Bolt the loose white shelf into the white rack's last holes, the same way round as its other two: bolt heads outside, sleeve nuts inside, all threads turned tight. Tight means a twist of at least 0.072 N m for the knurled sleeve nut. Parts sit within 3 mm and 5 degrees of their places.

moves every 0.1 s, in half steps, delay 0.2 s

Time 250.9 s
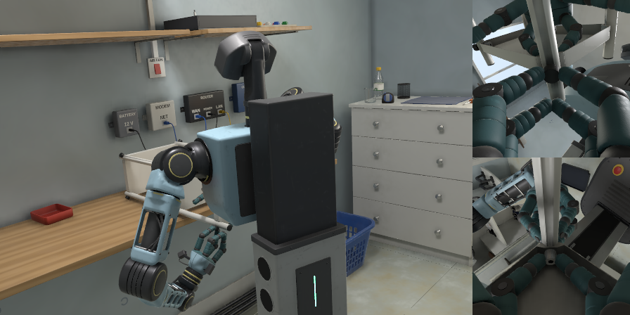C513 R475623588481568429554568551112t519408615i519592615m481511632r481487632e549544640 L476632575557431544463430438011t519514631i519486631m481495627r481506628e435622492

Lt500501500i500499500m500499500r500501500
Lt500503500i500497500m500497500r500503500
Lt500505500i500495500m500495500r500505500
Lt500506500i500495500m500490502r500509502
Lt500504500m500489503r500509502
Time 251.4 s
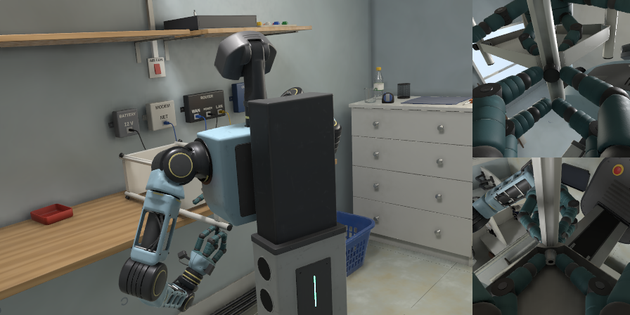C513 R475623588481568429554568551112t519408615i519592615m481511632r481487632e549544640 L476632575557431544463430439018t519517631i519483631m481492628r481509628e435622492

Lm500491502r500508502
L500498500496506495500m500494501
L496496495478532477500m500496501r500504501
L491492492455564454500
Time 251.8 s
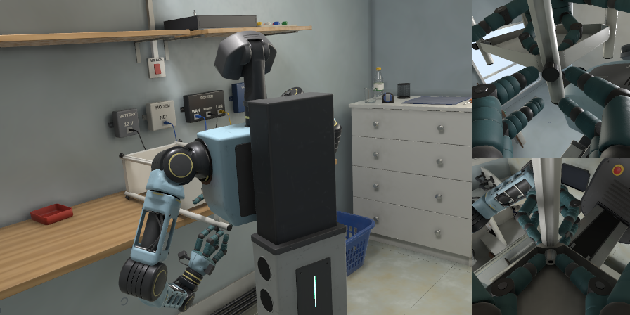C513 R475623588481568429554568551112t519408615i519592615m481511632r481487632e549544640 L476632575557431544462430439026t519521631i519479631m481482630r481518630e435622492

L487490490435592437500
L484486493425606427500
L482486497422610424500
L482488500421610423500
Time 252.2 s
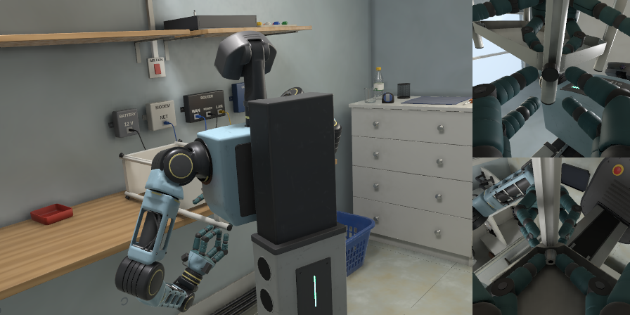C513 R475623588481568429554568551112t519408615i519592615m481511632r481487632e549544640 L475631574555428542432432472026t519521631i519479631m481480631r481520631e430621494

L481490505421610423500e458486527
L482492510420612421500e459486529
L482496512420612421500e460486530
L484500515420612421500
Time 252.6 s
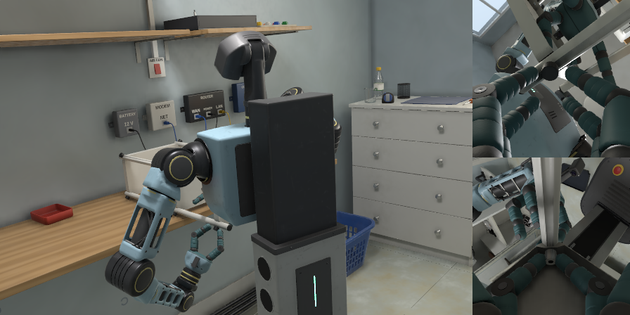C513 R475622588481568429554568551112t519408615i519592615m481511632r481487632e549544640 L471629574550425543415468542026t519521631i519479631m481480631r481521631e424619498

L488504517421612423500
L491506518421612423500
L495508519421612423500
L498510520420612421500
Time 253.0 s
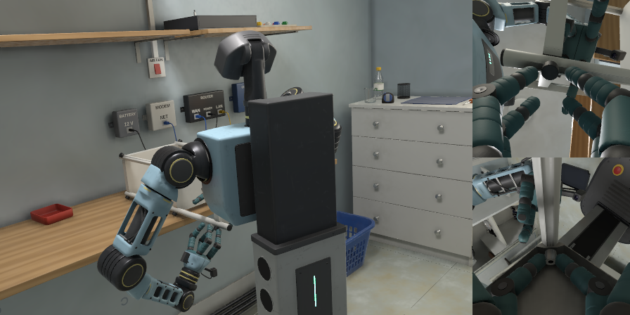C513 R475623588481568429554568551112t519408615i519592615m481511632r481487632e549544640 L469629577545425548462533587026t519521631i519479631m481480631r481521631e419617502

L504514517420610421500
L507514515420610421500
L512516511421610423500
L515516509421612423500e475488536
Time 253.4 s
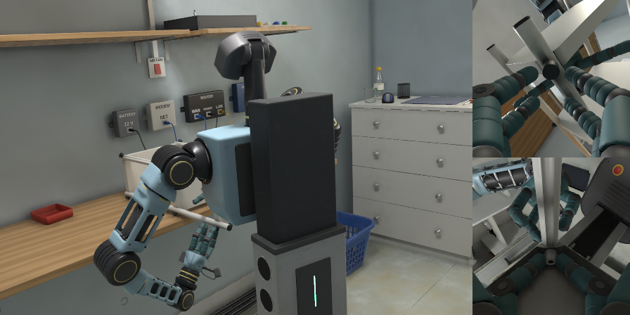C513 R475623588481568429554568551112t519408615i519592615m481511632r481487632e549544640 L469631580544428554532569565026t519521631i519479631m481480631r481521631e416615506

L518514506421612423500e476488537
L520514502420612421500e478488539
L520512496420612421500
L521510494420612421500
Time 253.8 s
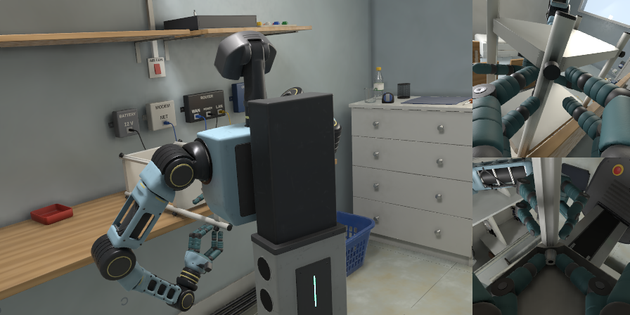C513 R475623588481568429554568551112t519408615i519592615m481511632r481487632e549544640 L471634581549433556581559500026t519521631i519479631m481480631r481521631e412613511

L520506489421612423500
L520502486421612423500
L517498483421610423500
L515496480420610421500
